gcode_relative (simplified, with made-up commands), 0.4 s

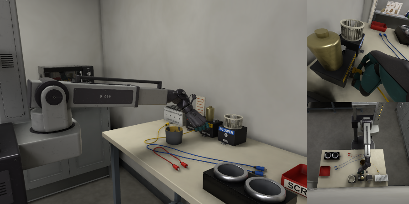R 774 -98 885, 46 11 -88, -2 -99 -14, 0, tips 18 36 104, 19 59 104, 7 32 70, -8 29 64, -17 31 57. Base. Camera -99 -909 1297, 55 81 -21, 83 -56 -1

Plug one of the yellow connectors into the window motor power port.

G91 G1 X1.9 Y0.0 Z0.3
M100 (thumb) 1.0 6.1 -3.5
M100 (index) 1.2 -5.5 -4.6
